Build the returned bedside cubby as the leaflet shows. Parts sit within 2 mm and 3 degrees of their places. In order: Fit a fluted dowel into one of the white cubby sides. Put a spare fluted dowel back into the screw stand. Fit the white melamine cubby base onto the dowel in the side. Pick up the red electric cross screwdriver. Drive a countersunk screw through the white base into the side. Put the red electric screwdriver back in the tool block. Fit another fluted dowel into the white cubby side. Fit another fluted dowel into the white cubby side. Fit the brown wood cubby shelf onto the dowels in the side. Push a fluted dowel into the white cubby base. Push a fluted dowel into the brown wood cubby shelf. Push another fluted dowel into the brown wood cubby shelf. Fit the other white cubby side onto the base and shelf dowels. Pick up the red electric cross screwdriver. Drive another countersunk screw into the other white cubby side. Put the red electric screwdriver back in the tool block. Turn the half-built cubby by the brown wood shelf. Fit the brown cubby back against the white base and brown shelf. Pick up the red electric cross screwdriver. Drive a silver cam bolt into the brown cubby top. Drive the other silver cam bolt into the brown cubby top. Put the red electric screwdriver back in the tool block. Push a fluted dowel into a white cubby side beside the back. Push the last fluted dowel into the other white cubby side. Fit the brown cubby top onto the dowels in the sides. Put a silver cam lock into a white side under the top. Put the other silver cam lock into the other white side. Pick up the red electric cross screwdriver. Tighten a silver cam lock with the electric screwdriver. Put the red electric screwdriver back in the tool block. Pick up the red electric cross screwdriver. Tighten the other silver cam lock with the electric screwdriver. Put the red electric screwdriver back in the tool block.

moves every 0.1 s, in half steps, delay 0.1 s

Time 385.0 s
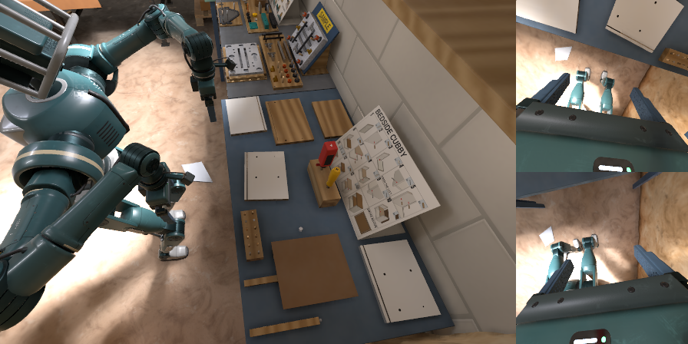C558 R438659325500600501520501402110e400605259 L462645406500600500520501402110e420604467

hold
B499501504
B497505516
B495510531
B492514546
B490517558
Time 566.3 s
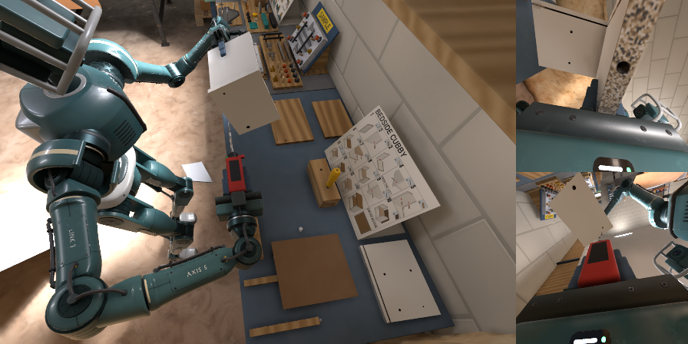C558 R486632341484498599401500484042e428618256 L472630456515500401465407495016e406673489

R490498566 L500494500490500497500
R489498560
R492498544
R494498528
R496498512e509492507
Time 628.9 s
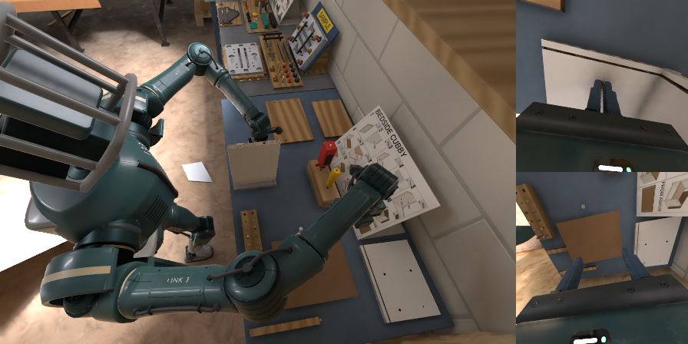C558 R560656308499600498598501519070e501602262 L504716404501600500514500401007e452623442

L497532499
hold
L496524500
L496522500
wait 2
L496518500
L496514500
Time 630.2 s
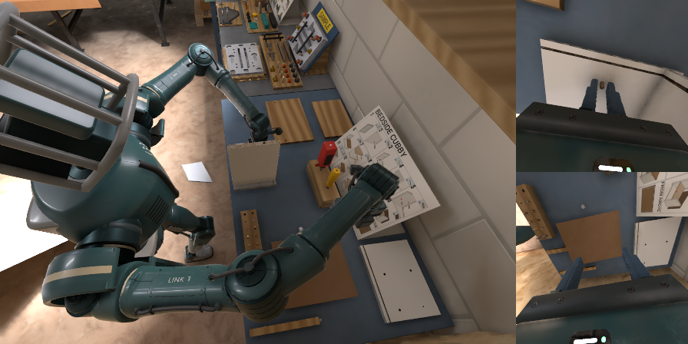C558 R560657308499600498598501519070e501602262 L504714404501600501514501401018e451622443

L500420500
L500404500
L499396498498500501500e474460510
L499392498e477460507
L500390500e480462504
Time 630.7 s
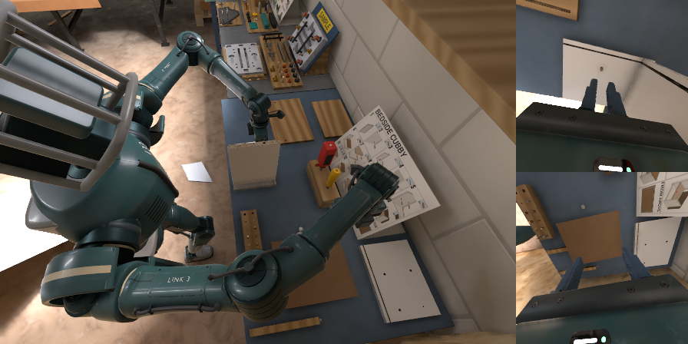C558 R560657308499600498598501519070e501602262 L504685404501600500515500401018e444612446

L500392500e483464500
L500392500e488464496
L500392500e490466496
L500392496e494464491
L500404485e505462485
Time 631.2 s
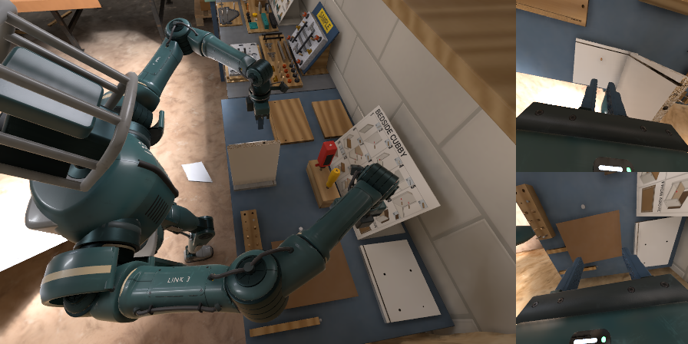C558 R560657308499600498598501519070e501602262 L504655403501600500515500401018e440603445

L497424467
L496456437
L494484410
L493498395e548470457
L492500389e551468450
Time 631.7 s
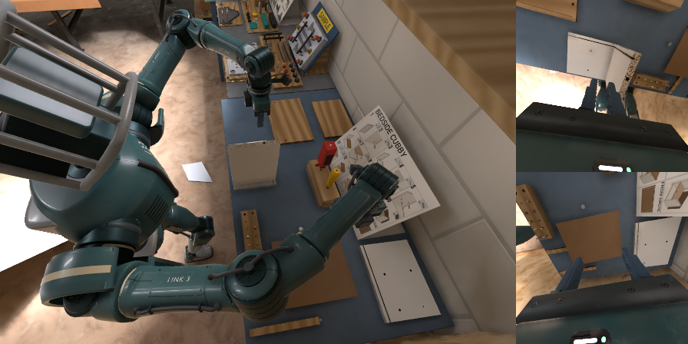C558 R560657308499600498598501519070e501602262 L503647382501600501515501401018e448594437

L492500389e553472444
L493500391498500501500e553474438
L493502391e552476432
L494504393e549480429
L494522403e547490434
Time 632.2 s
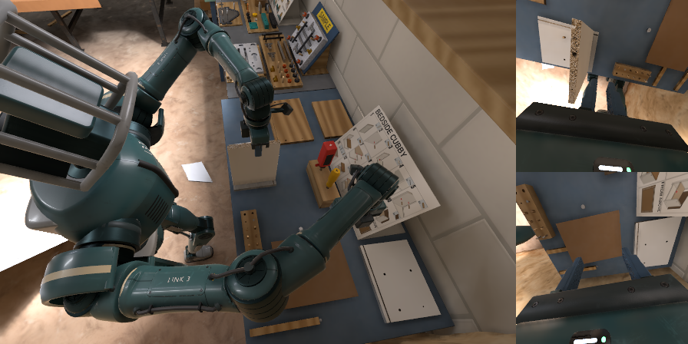C558 R560657308499600498598501519070e501602262 L501648352500600500515500401018e462587420

L493544419e544504442
L496570437498500501500e541518451
L498590451
L497600456
L497602456500500500500
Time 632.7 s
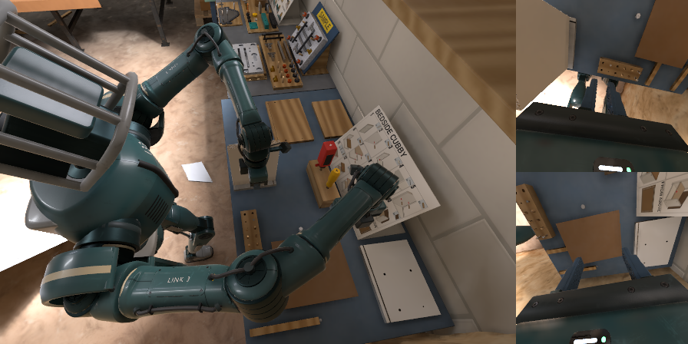C558 R560657308499600498598501519070e501602262 L500670337499600500515500401018e474593406

L497602456
L497600456e535544447
L497598456e531544447
L499598460e528552446
L500590468
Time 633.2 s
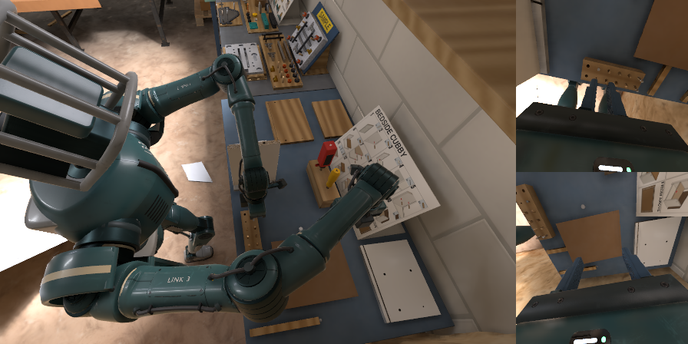C558 R560657308499600498598501519070e501602262 L499697325499600500515500401018e484606392

L500578478
L500558489
L499538496
L500518500
L500506500
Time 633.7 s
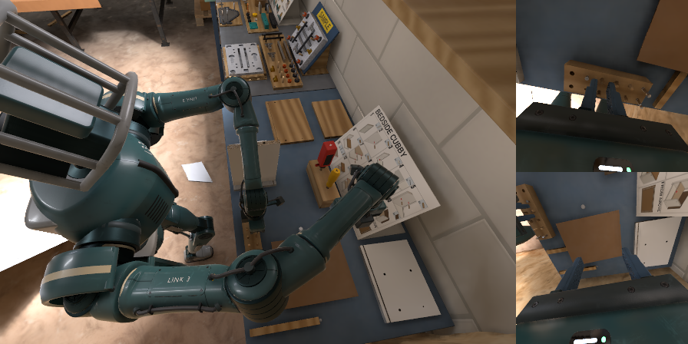C558 R560657308499600498598501519070e501602262 L499708323499600500515500401018e486615387

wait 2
L500502500
hold
L500506500
L499510498
L497518499
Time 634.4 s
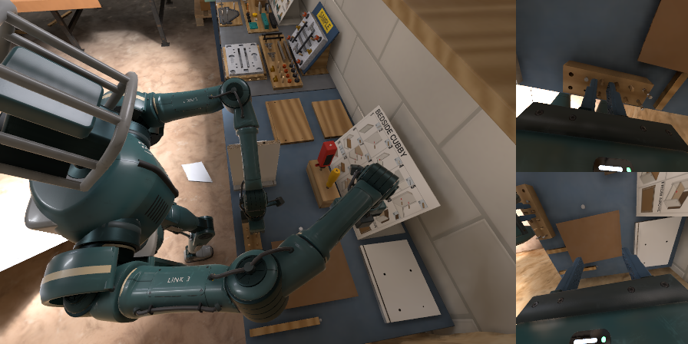C558 R560657308499600498598501519070e501602262 L499709322500600500515500401018e486616386

L500522500
L500516500
L500508500
hold
hold
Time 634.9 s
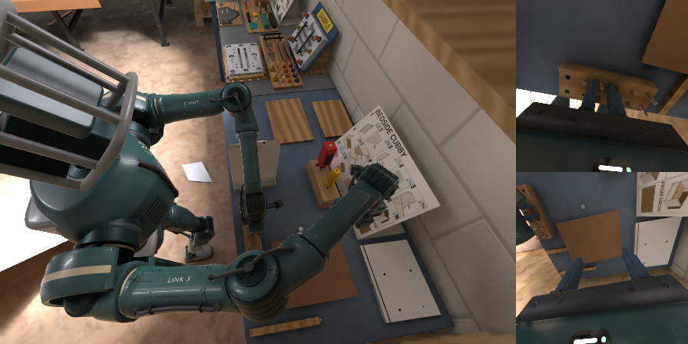C558 R560657308499600498598501519070e501602262 L499713322500600500515500401018e487618386

L500500500500498500482
hold
L500500500500500500500
hold
hold
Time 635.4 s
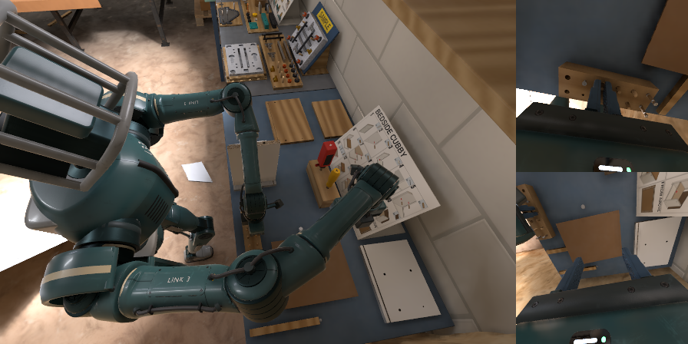C558 R560657308499600498598501519070e501602262 L499713322500600500515500401006e487618386

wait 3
L500496500
L500490500
L500474500
L500456500
L500436500
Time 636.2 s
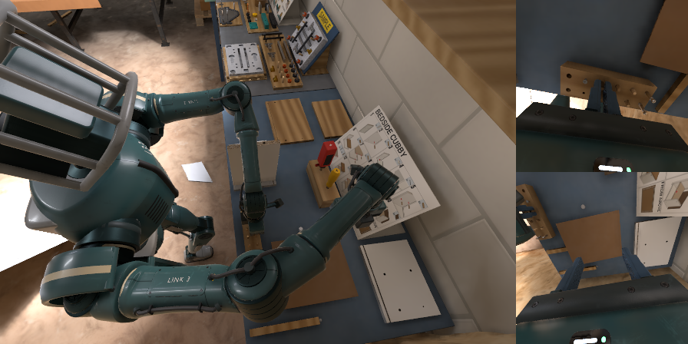C558 R560657308499600498598501519070e501602262 L499707322500600500515500401006e486615387

L500418500e489448511
L500404500
L497396499
L499390498
L500390500
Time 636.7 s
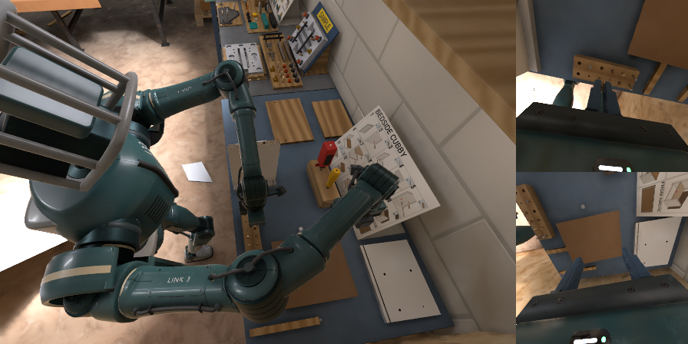C558 R560657308499600498598501519070e501602262 L499681322500600500515500401006e482600392

L500392500e477446511
L500392500e475448508
L497392499e475454508
L497396503e475458508
L495410519e475464519
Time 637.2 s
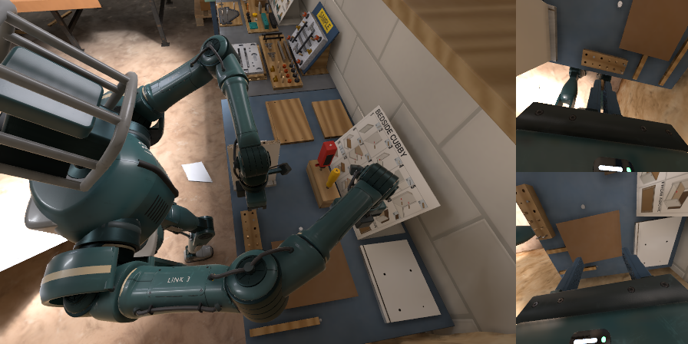C558 R560657308499600498598501519070e501602262 L499652323500600500515500401006e475587394

L491428538e473474534
L486456562e469486558
L481478583e465496579
L476492598e458506590
L475498605e450512595
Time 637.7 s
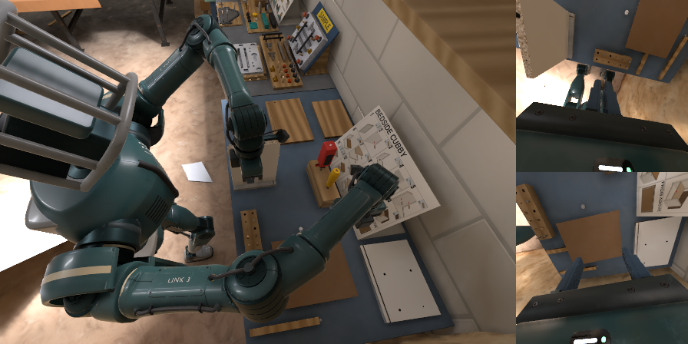C558 R560657308499600498598501519070e501602262 L494641341500600500515500401006e466584411

L474500607e444518593
L475500609e439524589
L474502607e433528585
L476502607500502500500e428534578
L476502607e426540573
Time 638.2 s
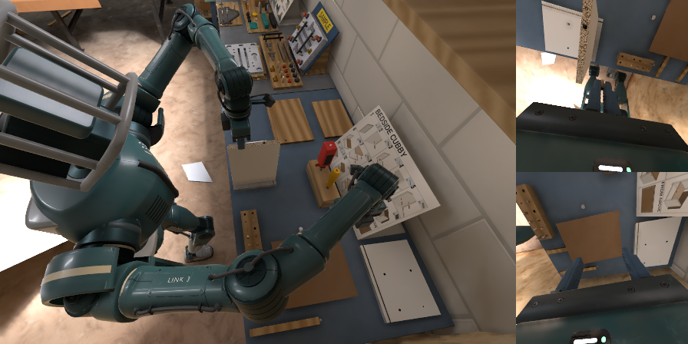C558 R560657308499600498598501519070e501602262 L487641370500600499515499401006e448591435

L474502607e424544564
L477506604e425544554
L478514597
L483534576
L489556554
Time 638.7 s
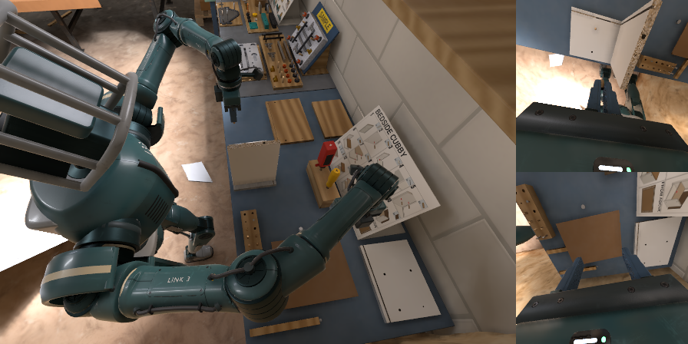C558 R560657308499600498598501519070e501602262 L481644396500600499515499401006e429604449

L495580530
L498598512502500499500
L501606502e493528509
L500608500e500524504
L500610500
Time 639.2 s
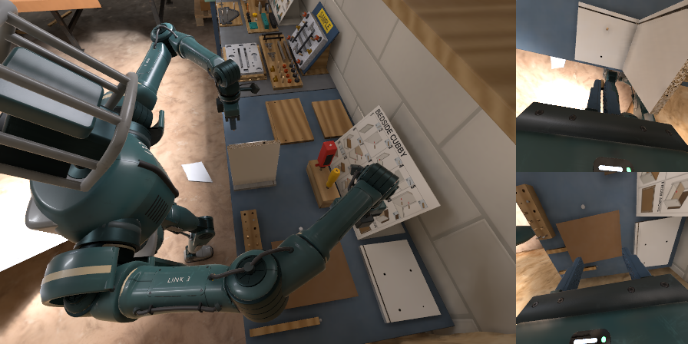C558 R560657308499600498598501519070e501602262 L480667400500600500515500401006e426613452

L501610502
L503608501
L502604499
L500596500e522522496
L500584500e522514496
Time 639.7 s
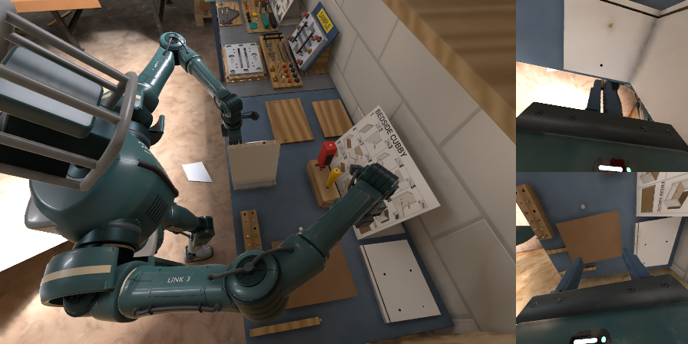C558 R560657308499600498598501519070e501602262 L480697400500600500514500401006e430621452

L501564502
L501544502
L500526500
L500512500
L500504500
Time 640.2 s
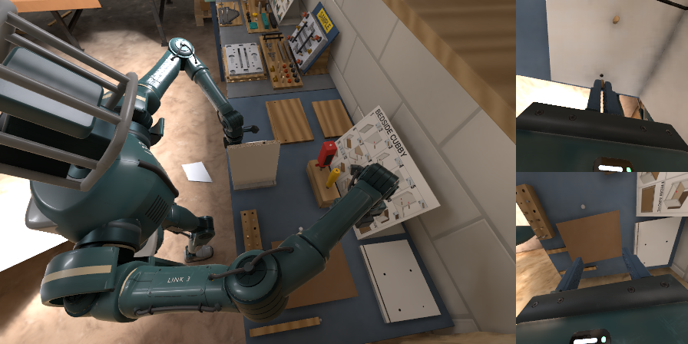C558 R560657308499600498598501519070e501602262 L480710400500600500514500401006e434623451

hold
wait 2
L500500500
L503502501
L503508503
L503510503
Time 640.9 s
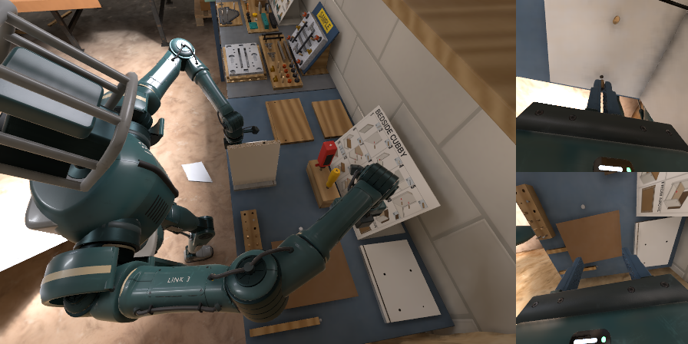C558 R560657308499600498598501519070e501602262 L480711400500600500514500401006e434624451

L501508502
L500506500
hold
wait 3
L501500502
hold
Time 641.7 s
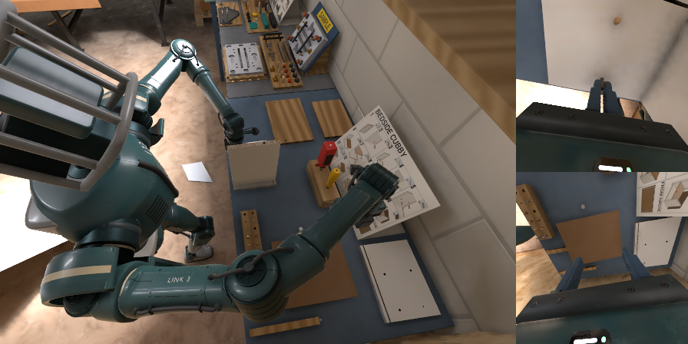C558 R560657308499600498598501519070e501602262 L481712400500600500514500401006e435624450

hold
hold
L500504500
L500508500
L500514500
L500518500
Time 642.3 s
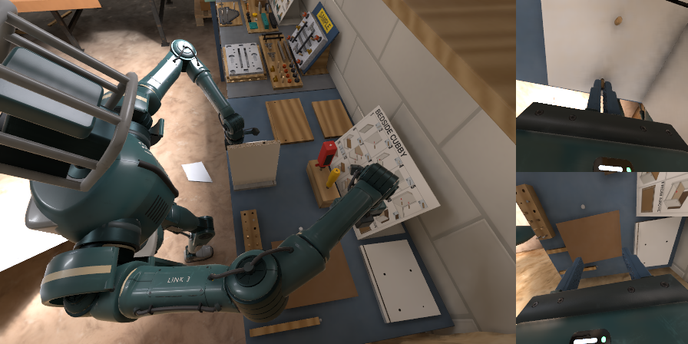C558 R560657308499600498598501519070e501602262 L481715400500600500514500401006e435625450

L500516500
L501512502
hold
hold
L501512502
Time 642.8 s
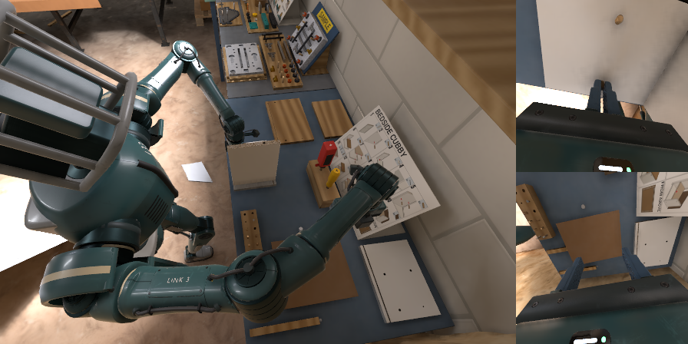C558 R560657308499600498598501519070e501602262 L481715400500600500514500401006e436625450

L498516501
L498516501
L498516501
L498516501
hold
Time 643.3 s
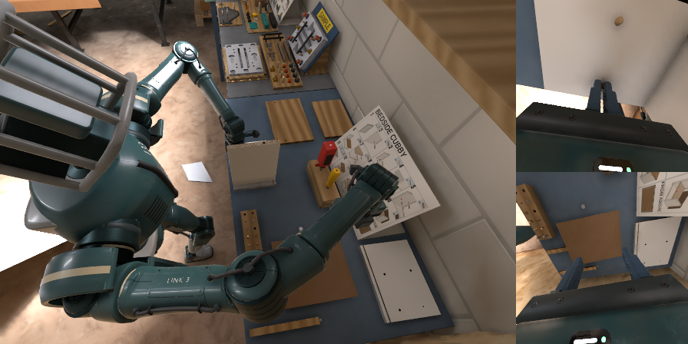C558 R560657308499600498598501519070e501602262 L481717400500600500514500401006e436626450

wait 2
L498508501
L498506501
L498502501
L498496501500498500512
L498482501
L500464500500500500500
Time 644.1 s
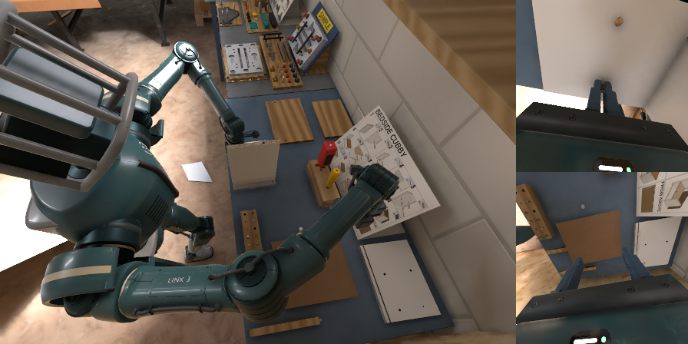C558 R560657308499600498598501519070e501602262 L481716401500600500515500401018e435626450

L500444500
L501428497
L501436497
L500456500
L498478501
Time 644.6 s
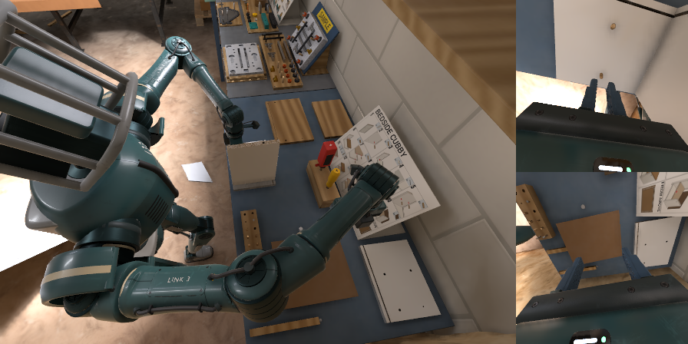C558 R560657308499600498598501519070e501602262 L481700401500600500515500401018e430622452

L500492500
hold
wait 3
L500502500
hold
hold
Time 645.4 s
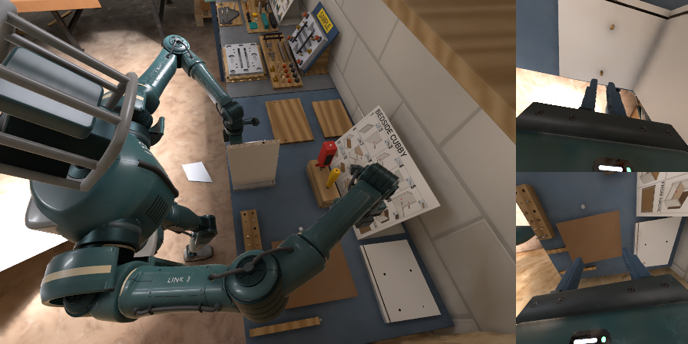C558 R560657308499600498598501519070e501602262 L481700401500600500515500401018e430621452

hold
B502502500
B508507500
B516515500
B524523499
B531528499
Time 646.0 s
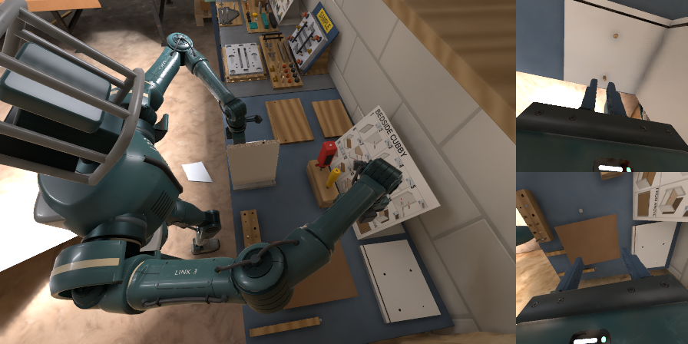C558 R565657314499600498598501519070e507602269 L486699407500600500515500401018e436621458

B534531499
B534531499
B531529499
B526525500
B519519500
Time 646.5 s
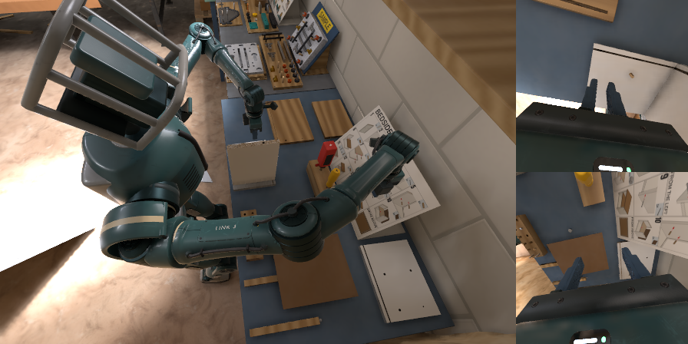C558 R580657332499600497598501519070e521602287 L501700425500600500515500401018e451621477

B511511500
hold
hold
hold
hold
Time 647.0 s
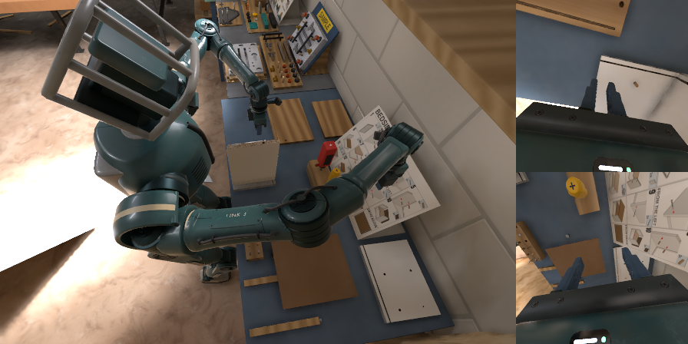C558 R582657335499600498598501519070e523602290 L503700428500600500515500401018e453621480

hold
L504500505500500500540
L511502511501500497540
L528506528500500494540
L544510547501500491540
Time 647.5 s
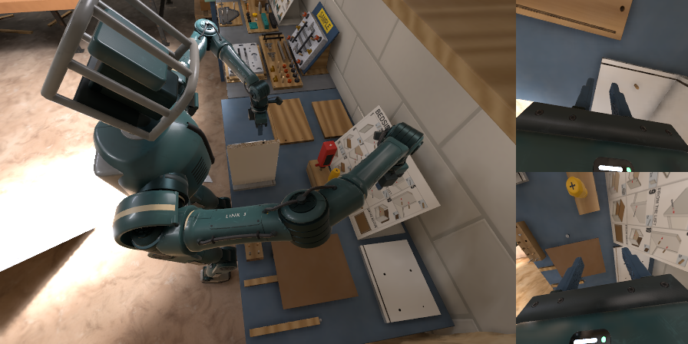C558 R582657335499600498598501519070e523602290 L506700431502600500514500401039e452622480

L561512562502500488540
L572514573503500486532
L579514579502498484500
L579514580502498482500
L579514580503500481500e517502495
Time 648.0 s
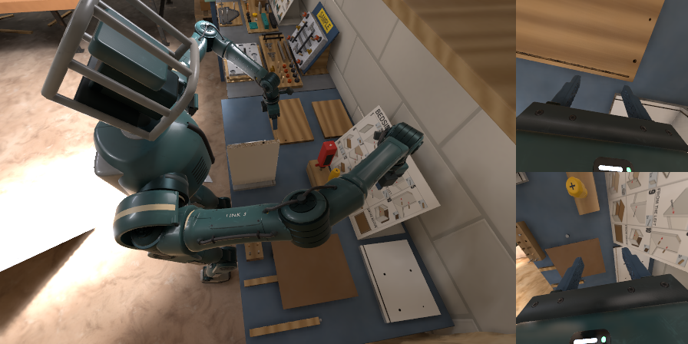C558 R582657335499600498598501519070e523602290 L527705453516599502515499401080e453623480

L573514576504500483500e525502492
L564510563503500486500e523504493
L550508549503500490500e521508494
L532504531501500493500e513502495
L514502514
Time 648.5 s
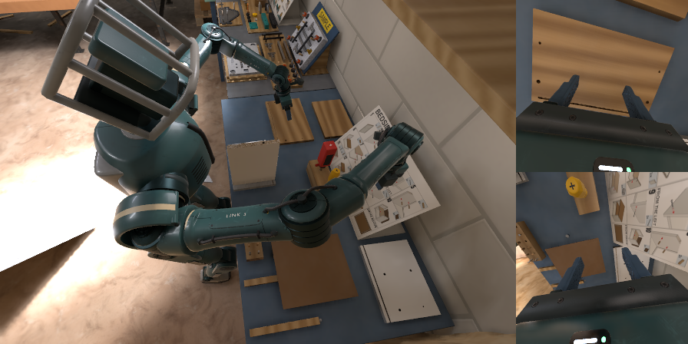C558 R582657335499600498598501519070e523602290 L540707466525597504515500401080e458624478

L504500505
L503500501
hold
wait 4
L499498498
hold
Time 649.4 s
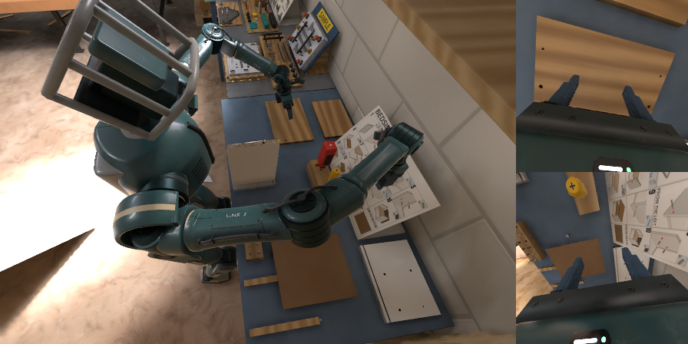C558 R582657335499600498598501519070e523602290 L541707467526597504515500401080e458624478

hold
hold
L500506500
L500512500
L501524497
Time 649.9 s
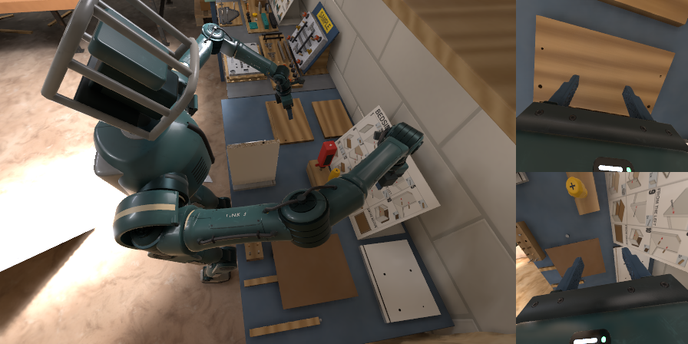C558 R582657335499600498598501519070e523602290 L541708466526597504515500401080e459624478

L500536496
L500542496
L501542497
L499534503
L493522509
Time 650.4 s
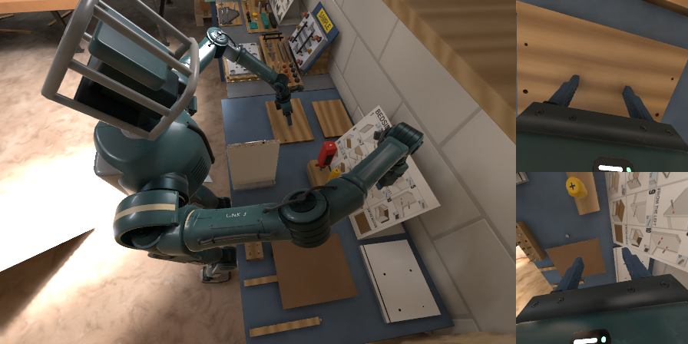C558 R582657335499600498598501519070e523602290 L541718466526597504515500401080e462628477

L480514521
L465516536
L448516538
L434516535
L425516523499500503500
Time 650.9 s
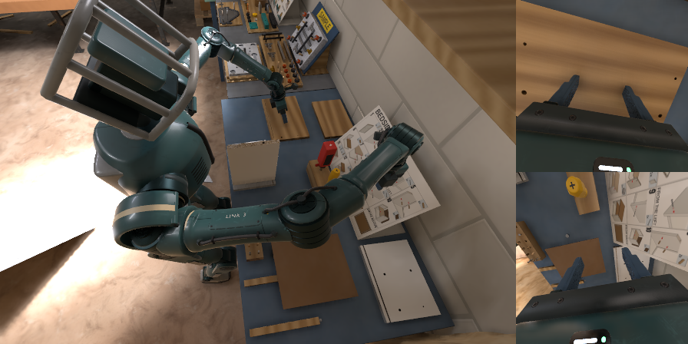C558 R582657335499600498598501519070e523602290 L532718472527596504515500401080e453628480

L423516511
L430516502
L444514501
L463504500
L478492500
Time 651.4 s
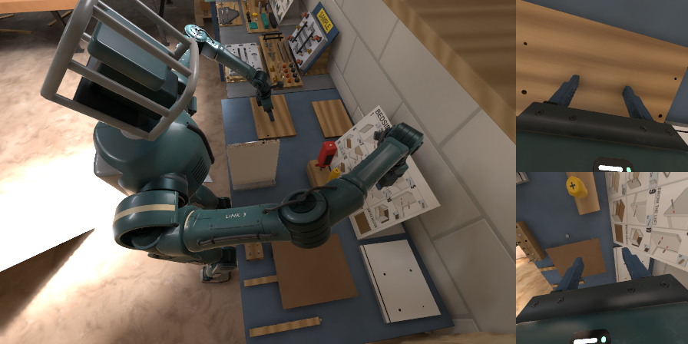C558 R582657335499600498598501519070e523602290 L518718473527596504515500401080e439628482

L491468499
L497448499
L500446500
L500456500
L500472500
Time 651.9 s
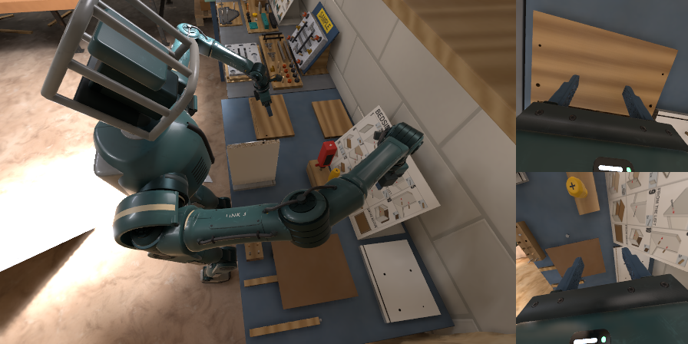C558 R582657335499600498598501519070e523602290 L517707473526596504515500401080e433626483

L500486500
L500494500
hold
hold
hold
L500494500
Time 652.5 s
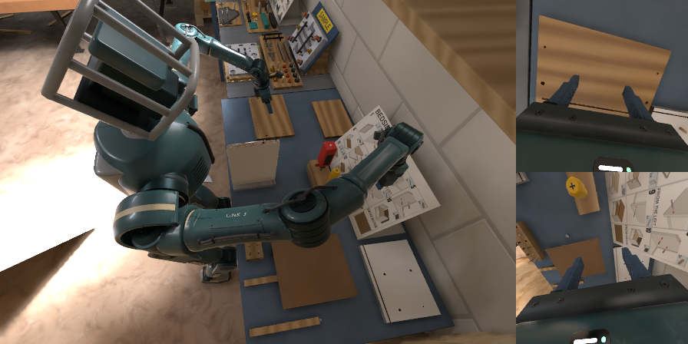C558 R582657335499600498598501519070e523602290 L517704473526597504515500401080e432626483

L500484500
L500462500
L500440500
L501416497
L501400497
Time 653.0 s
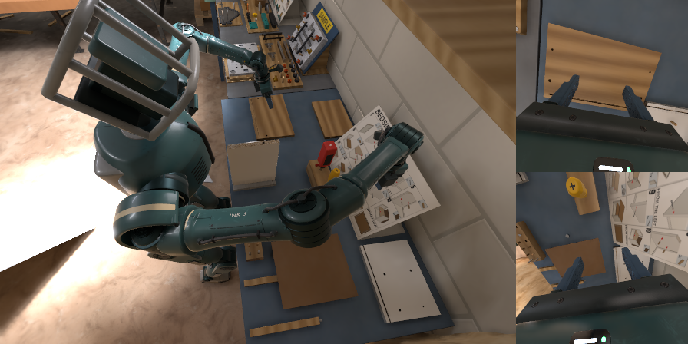C558 R582657335499600498598501519070e523602290 L517689473526596504515500401080e429625482

L500392500
L500390500
L500390500
L500392500
L500396500
